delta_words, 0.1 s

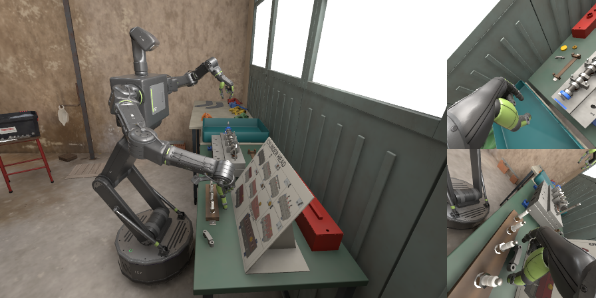R 22 556 757, 16 99 6, -9 -4 99, 55, tips 15 -1 124, 15 94 125, 6 44 74, -10 40 66, -21 39 59. L 29 266 1441, 0 100 0, -99 0 16, 19, tips 16 -23 124, 15 -70 125, 7 -44 74, -10 -40 66, -21 -39 59. Base. Camera 1403, 1 40 92, 100 -3 0

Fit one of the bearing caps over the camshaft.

R left 2 down 10 near 2 close 5t500505500i500495500m500500500r500500500l500500500 L tipaway 0 close 1t500500500i500500500m500500500r500500500l500500500 B500500500
